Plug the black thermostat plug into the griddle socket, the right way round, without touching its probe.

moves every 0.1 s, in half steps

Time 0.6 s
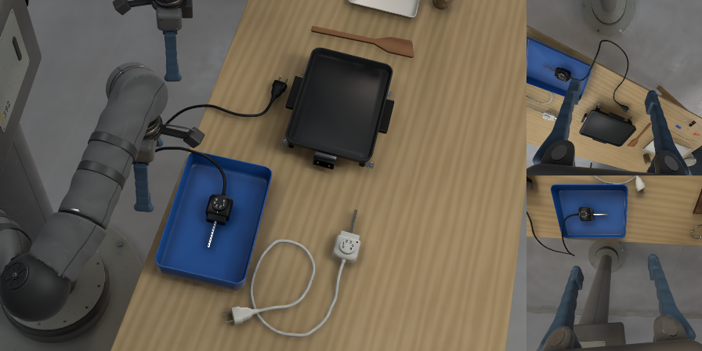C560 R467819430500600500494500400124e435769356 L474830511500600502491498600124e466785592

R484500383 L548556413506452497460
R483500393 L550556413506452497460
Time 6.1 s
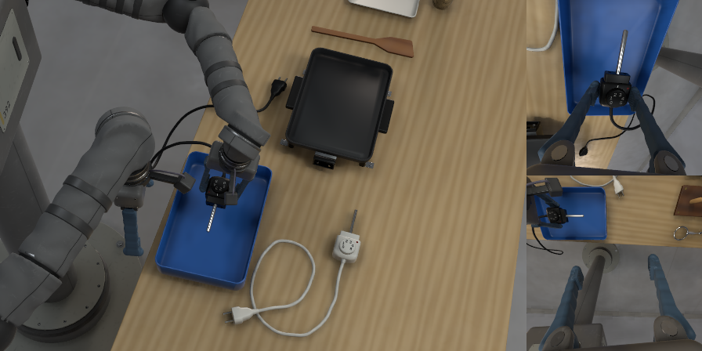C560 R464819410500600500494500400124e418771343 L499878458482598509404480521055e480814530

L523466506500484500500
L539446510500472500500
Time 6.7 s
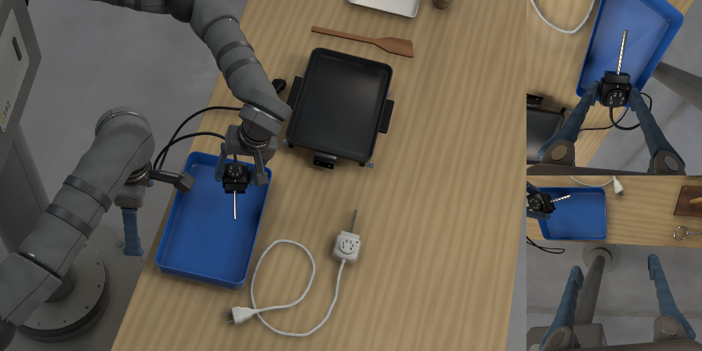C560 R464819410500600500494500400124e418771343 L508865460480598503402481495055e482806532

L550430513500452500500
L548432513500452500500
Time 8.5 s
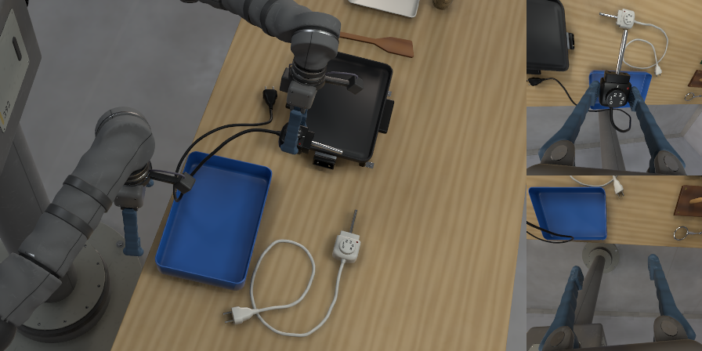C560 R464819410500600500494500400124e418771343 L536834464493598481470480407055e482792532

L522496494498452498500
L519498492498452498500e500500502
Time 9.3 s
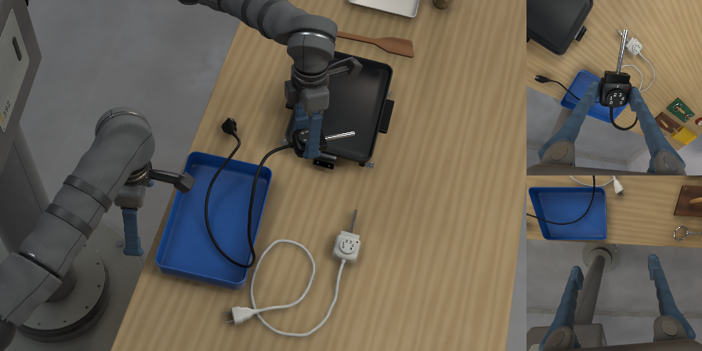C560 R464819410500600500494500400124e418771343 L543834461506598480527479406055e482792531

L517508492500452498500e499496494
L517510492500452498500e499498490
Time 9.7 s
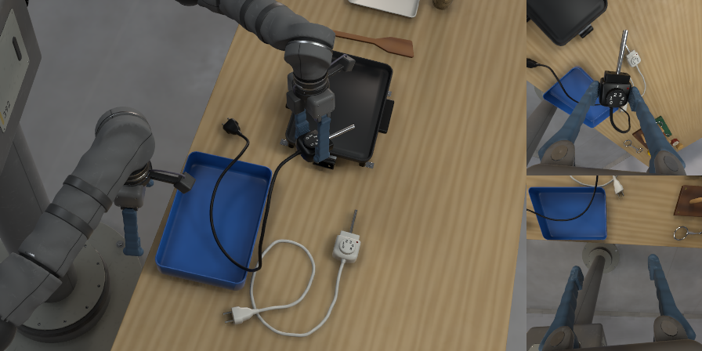C560 R464819410500600500494500400124e418771343 L546835460512598483551479417055e482792530

L517518490500450498500e498500484
L515522490500452498500e498500482
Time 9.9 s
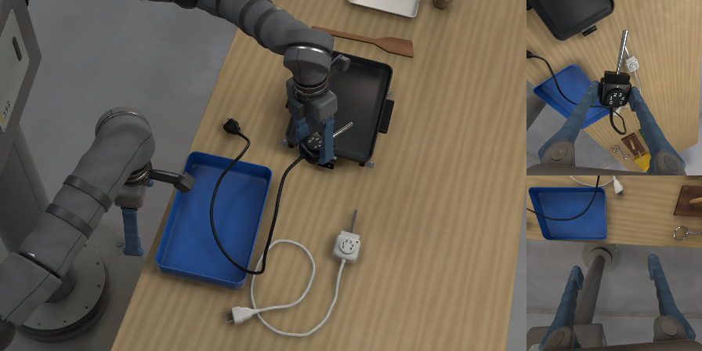C560 R464819410500600500494500400124e418771343 L547836459514598484560479423055e482792528

L515528490500452498500e498500480
L515540490500452498500e496508478
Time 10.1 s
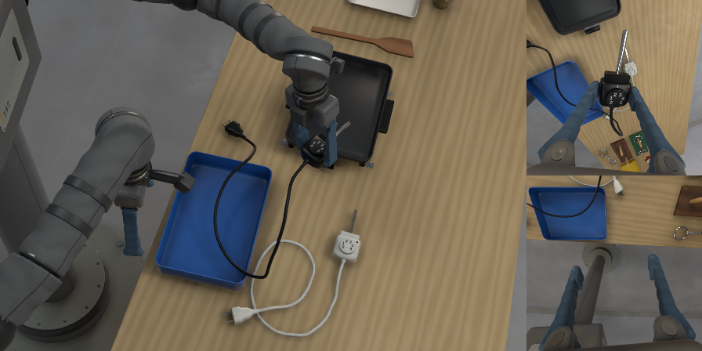C560 R464819410500600500494500400124e418771343 L549839458517598487572479434055e482792527

L515556490500452500500e495520474
L511584491500458500500e496534476
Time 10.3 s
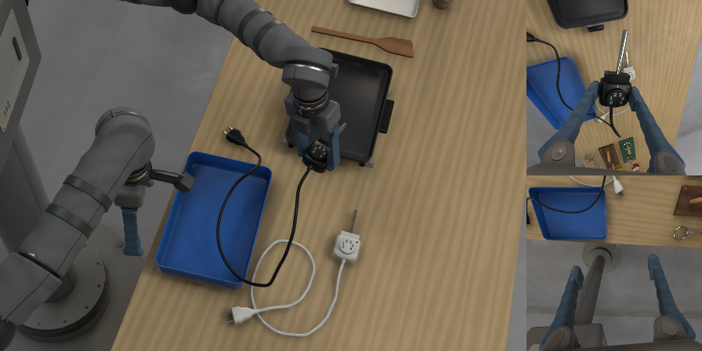C560 R464819410500600500494500400124e418771343 L550843458519598490581479445055e481793524

L507612491500464498500e494550482
L503630490500472498500
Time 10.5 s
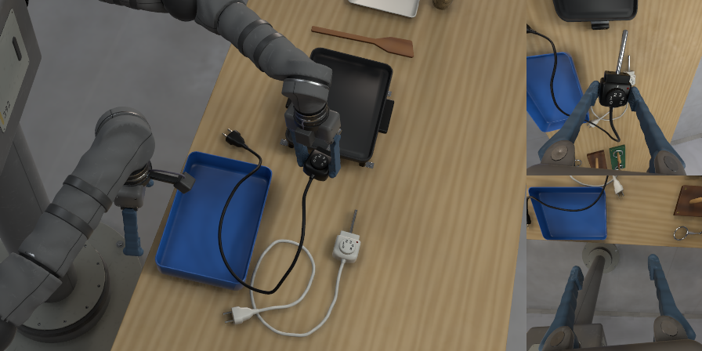C560 R464819410500600500494500400124e418771343 L551851457520598492586479454055e481797522

L499636492500478498500
L499638492500482498500
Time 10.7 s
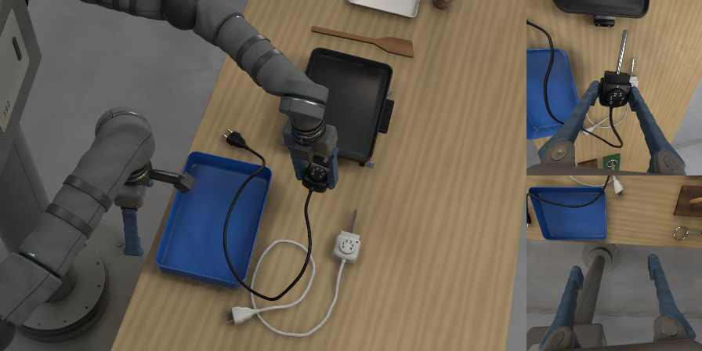C560 R464819410500600500494500400124e418771343 L551863456520598494589479460055e480803521

L499638494500482498500e486564475
L500638498500484500500
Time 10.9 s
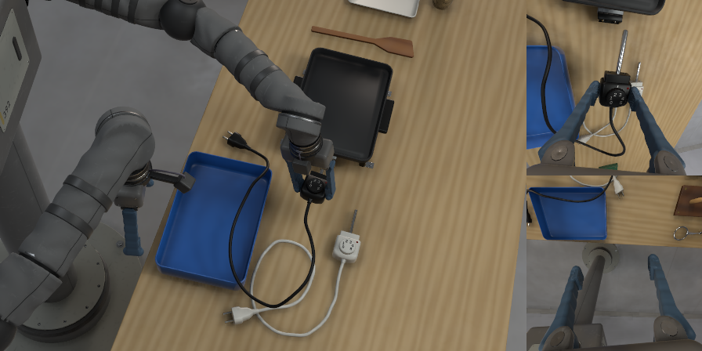C560 R464819410500600500494500400124e418771343 L551874456521598495591479465055e479808519

L503630508500484500500
L506602523500488498500
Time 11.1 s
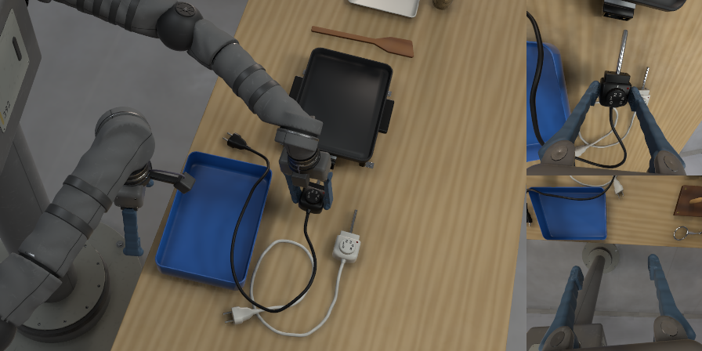C560 R464819410500600500494500400124e418771343 L551886456521598496593479469055e477813516

L510568535500492498500
L509536531
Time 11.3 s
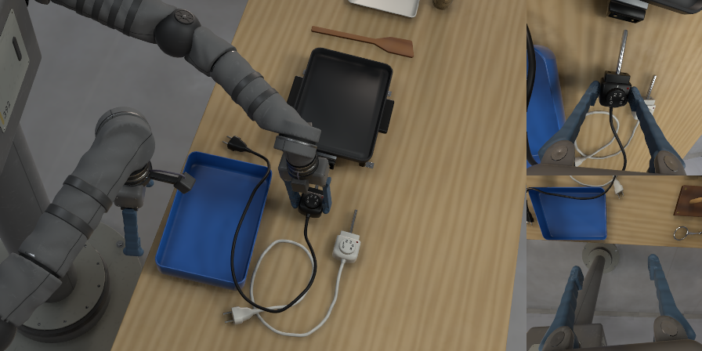C560 R464819410500600500494500400124e418771343 L551893458521598497593479472055e477817517

hold
hold
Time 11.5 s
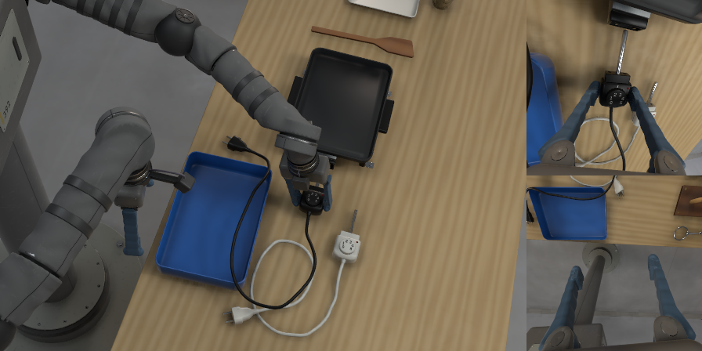C560 R464819410500600500494500400124e418771343 L552895461521598496594478472055e477818518

hold
hold
L502498504500498500500
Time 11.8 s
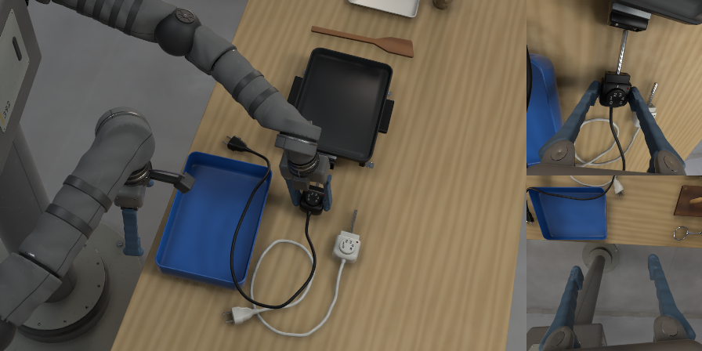C560 R464819410500600500494500400124e418771343 L552895461521598496594478472055e477818518

L503500508
L505500514
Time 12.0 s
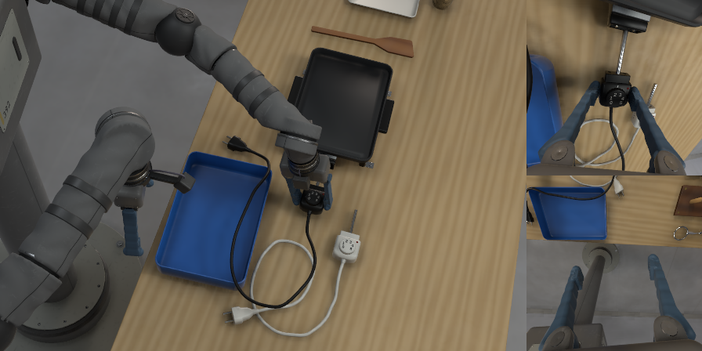C560 R464819410500600500494500400124e418771343 L552895461522598497594478473055e477818518

L506500516
L506500518
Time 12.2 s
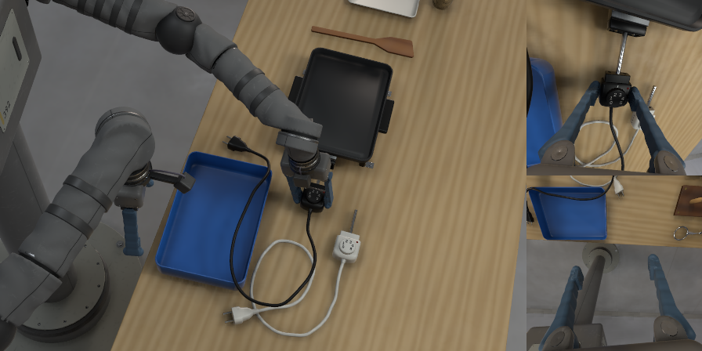C560 R464819410500600500494500400124e418771343 L553895463522598497594478473055e477818519

L506500518
L506500518
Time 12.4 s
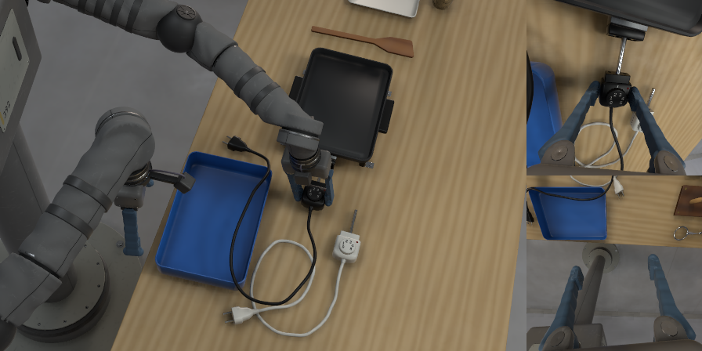C560 R464819410500600500494500400124e418771343 L553895464522598497594478473055e477818521

L504498516
L503498512
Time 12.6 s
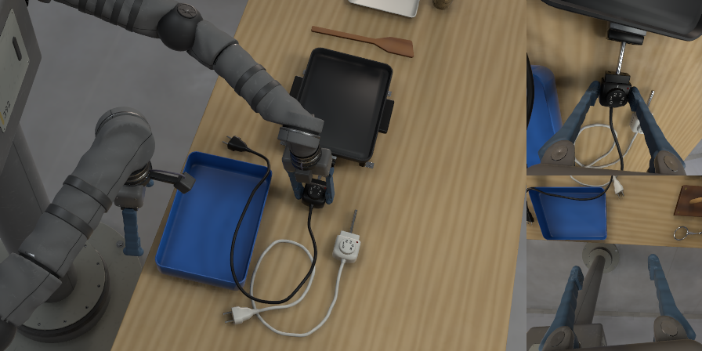C560 R464819410500600500494500400124e418771343 L554895465522598497594478473055e478818522

hold
hold
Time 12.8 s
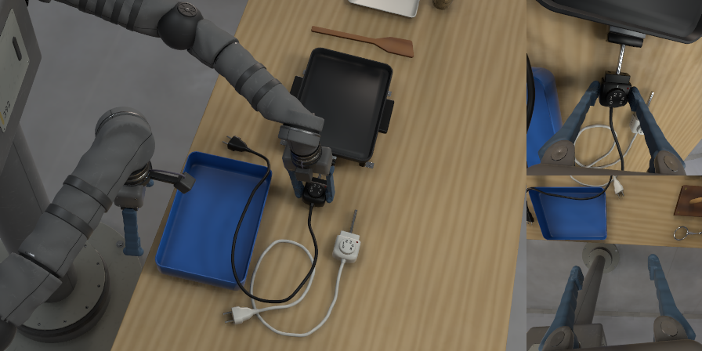C560 R464819410500600500494500400124e418771343 L554895466521598497594478473055e478818523

hold
L503500508
L504500518
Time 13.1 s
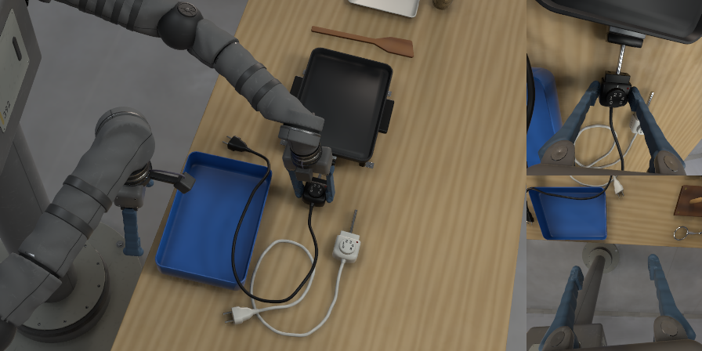C560 R464819410500600500494500400124e418771343 L554895466521598497594478473055e478818523

L507500525
L509500531
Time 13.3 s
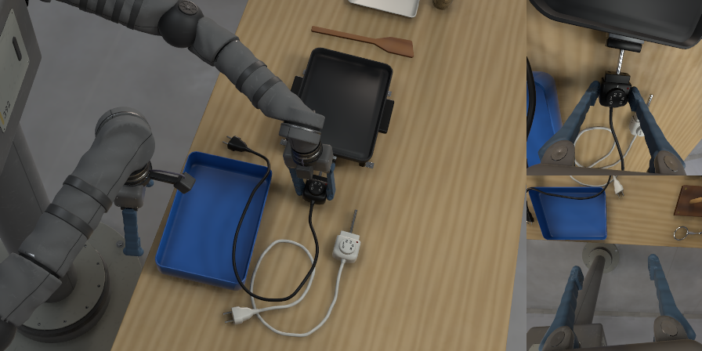C560 R464819410500600500494500400124e418771343 L554895468522598497594478473055e478818525

L509498533500498502500
L512498537
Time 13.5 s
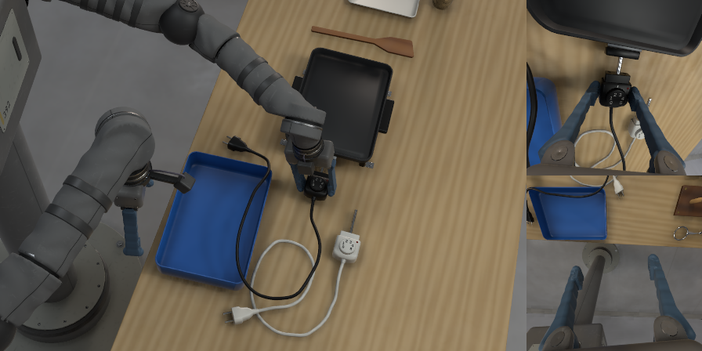C560 R464819410500600500494500400124e418771343 L555895470522598497594478473055e478818527

L512500539
L515500547
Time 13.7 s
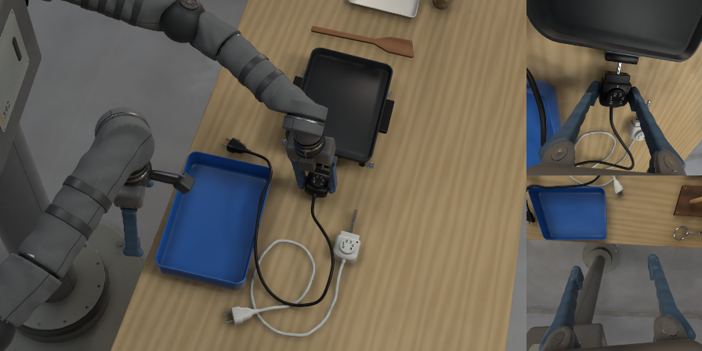C560 R464819410500600500494500400124e417771342 L556895473521598496594479473055e479818528

L515500549
L518502557
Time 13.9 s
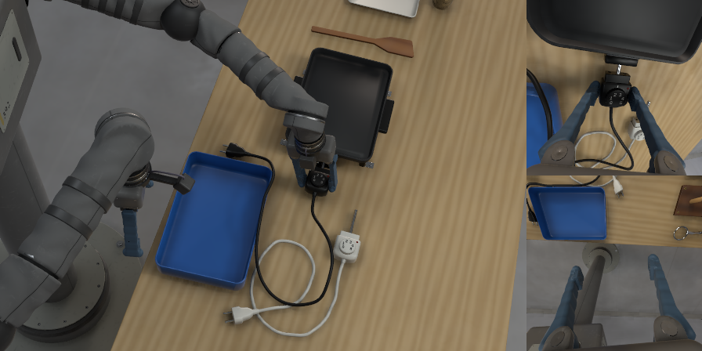C560 R464819410500600500493500400124e417771342 L556895473520598495594479472055e479818529

L518500561
R500500502 L517500555
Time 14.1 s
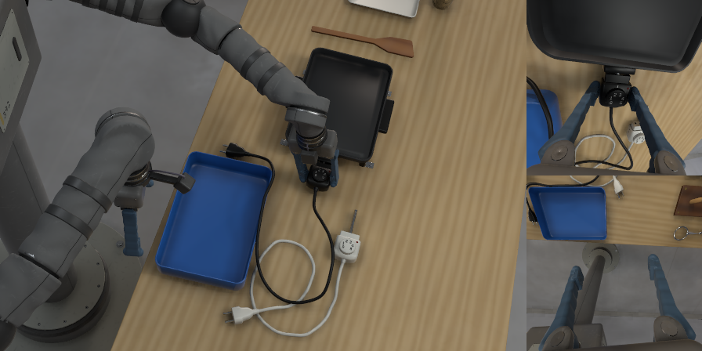C560 R464819410500600500494500400124e418771343 L557895476520598495594479472055e479819532

L515500549
L514500543
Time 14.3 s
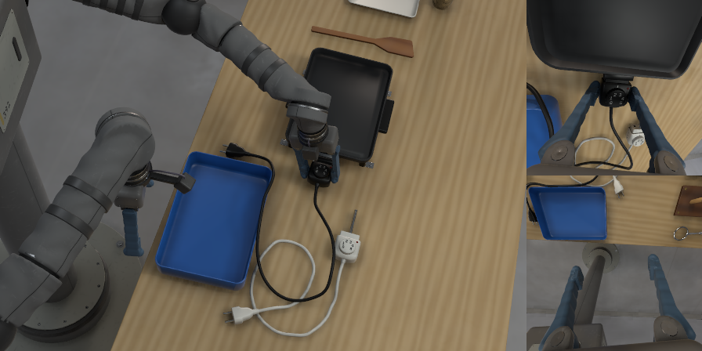C560 R464819410500600500494500400124e418771343 L558895480520598495594479472055e479818534

L511500535
hold
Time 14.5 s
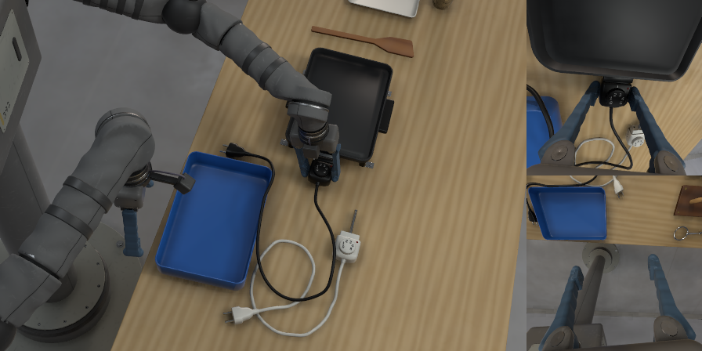C560 R464819410500600500494500400124e417771342 L558895480520598495594479472055e479818534

hold
L508500523
L505500514
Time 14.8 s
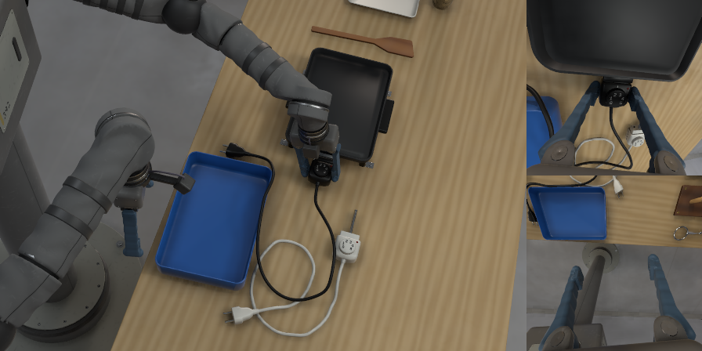C560 R464819410500600500494500400124e417771342 L558895480520598495594479472055e479818534

L502500504
L500500496
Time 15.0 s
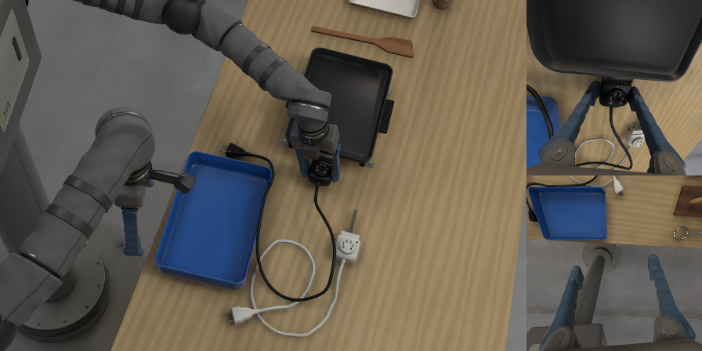C560 R464819410500600500494500400124e418771343 L558895480520598496594479473055e479818533

L497500494
R500500500
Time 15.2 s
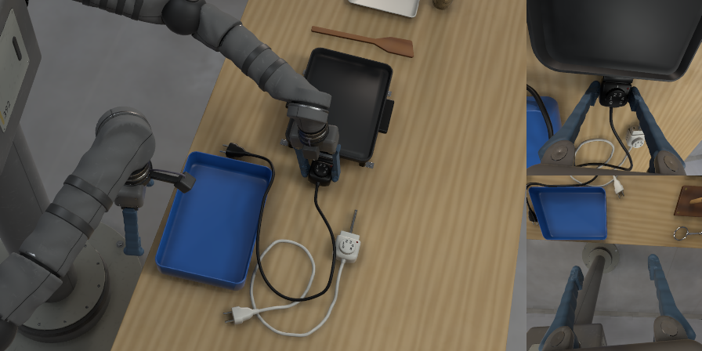C560 R464819410500600500494500400124e418771343 L558895480521598496594479473055e479818533

L498500496
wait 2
L500500498500498500521
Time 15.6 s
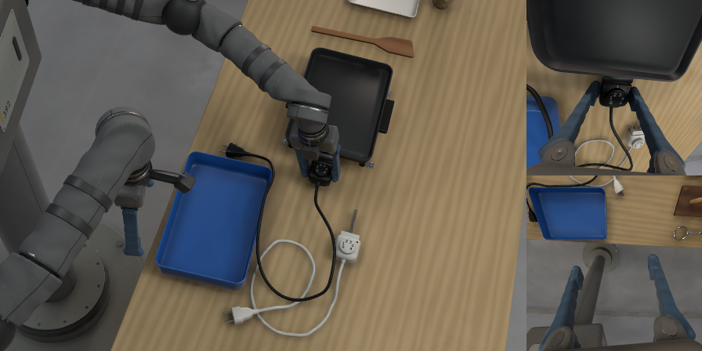C560 R464819410500600500493500400124e418771343 L558895480521598497594479473055e479818533

L500500500
hold
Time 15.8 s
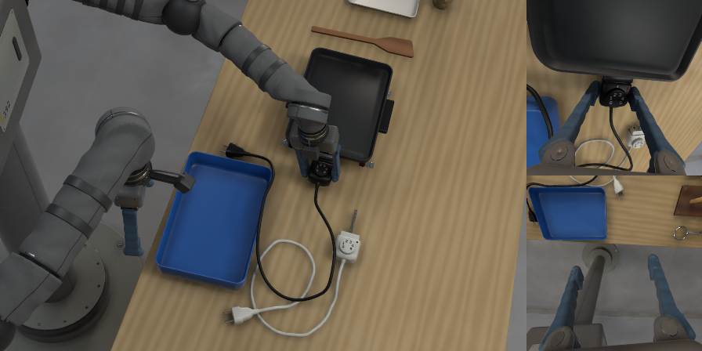C560 R464819410500600500493500400124e418771343 L558895480521598497594479473060e479818533

L500498502
L496484502500500500500
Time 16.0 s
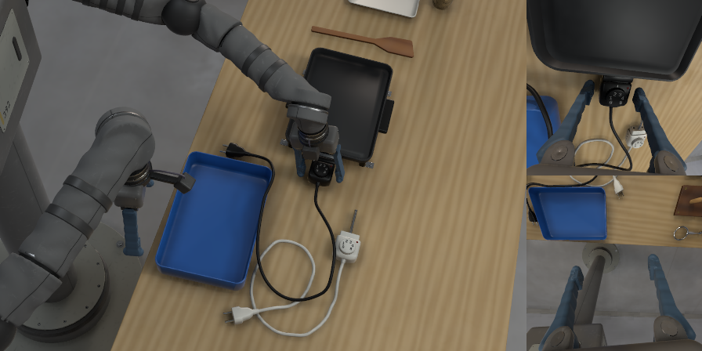C560 R464819410500600500493500400124e418771343 L558895480521598497594479473076e479818532

R500500500 L492464503
L484436504
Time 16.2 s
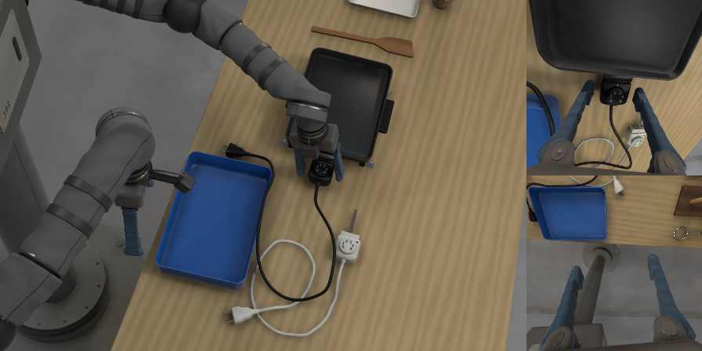C560 R464819410500600500494500400124e418771343 L557892480521598497594479473076e480817534

L477414506
L469400509
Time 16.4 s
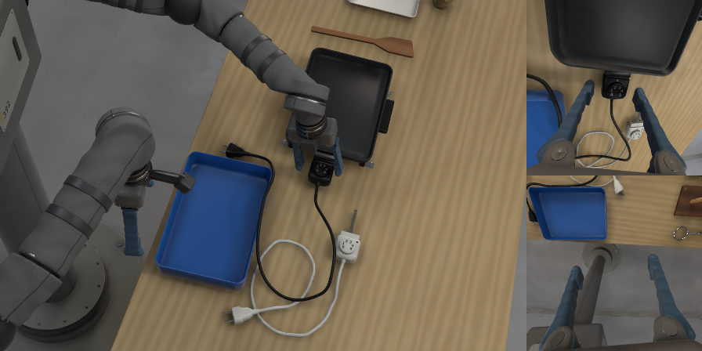C560 R464819410500600500494500400124e418771343 L556886480521598497594479473076e480814538

L463396512
L459396514
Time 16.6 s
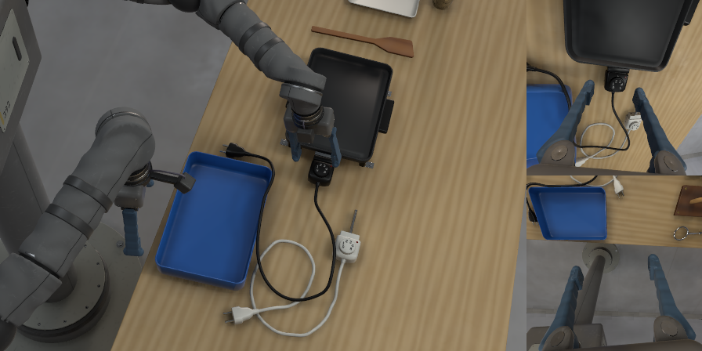C560 R464819410500600500494500400124e418771343 L554880481522598497594478473076e481810544

L457400516
L463414514
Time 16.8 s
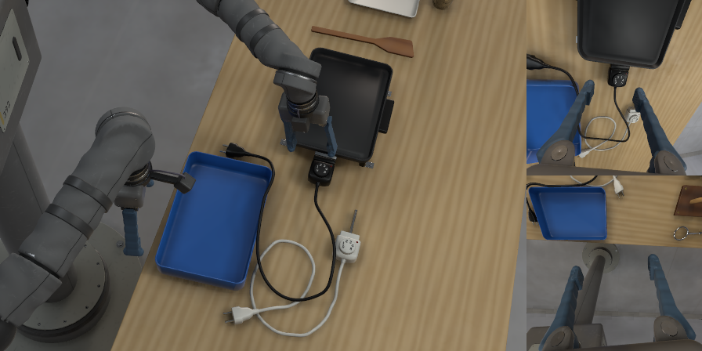C560 R464819410500600500494500400124e418771343 L550871482522598497594478473076e482806548

L471434511
L482458506
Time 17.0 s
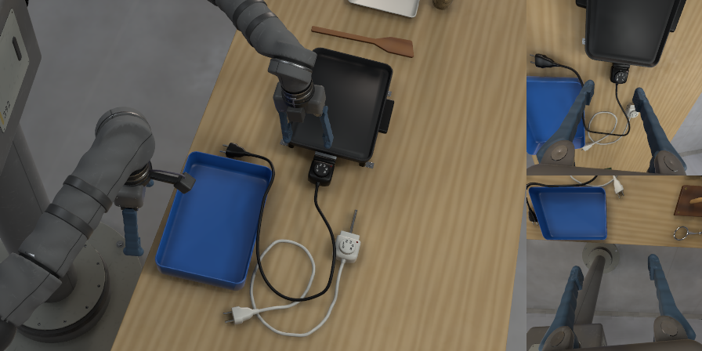C560 R464819410500600500494500400124e418771343 L547863483522598497594478473076e482802551

hold
hold
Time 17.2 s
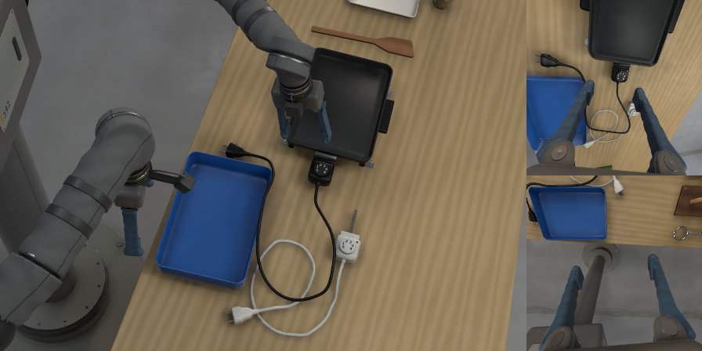C560 R464819410500600500494500400124e418771343 L546860484521598497594479473076e482801552

hold
hold
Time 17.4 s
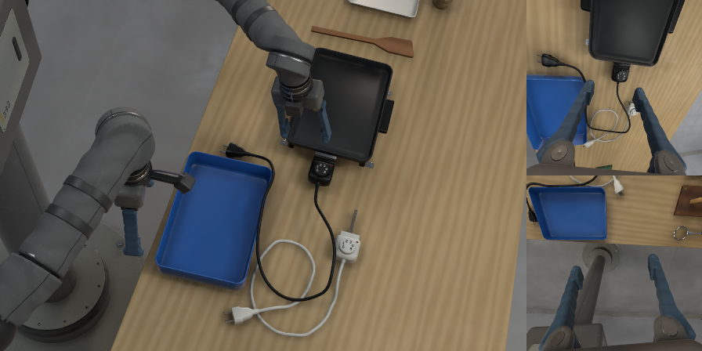C560 R464819410500600500494500400124e418771343 L546860484521598497594479473076e482800552

hold
hold
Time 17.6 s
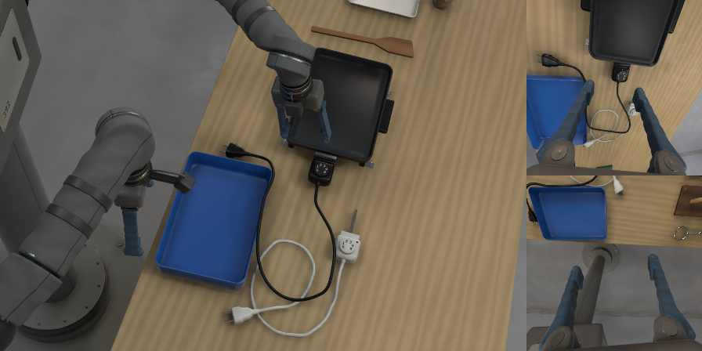C560 R464819410500600500494500400124e418771343 L546860484521598497594479473076e482800552

hold
hold
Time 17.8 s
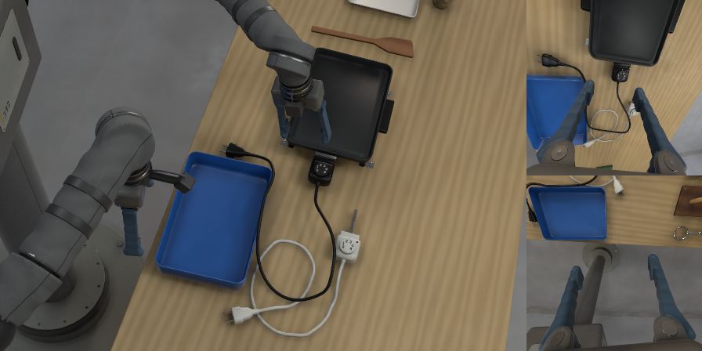C560 R464819410500600500494500400124e418771343 L546860484521598497594479473076e482800552

hold
hold
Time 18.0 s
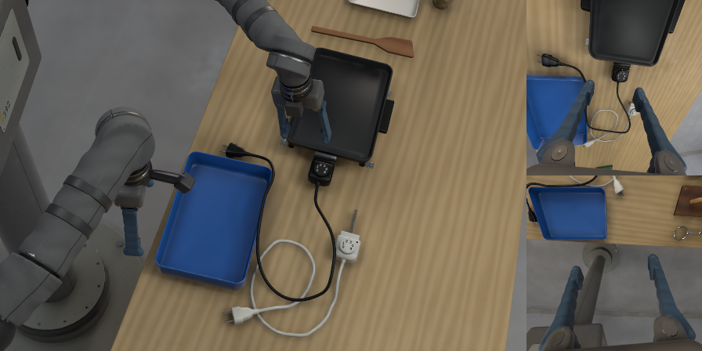C560 R464819410500600500494500400124e418771343 L546860484521598497594479473076e482800552

done
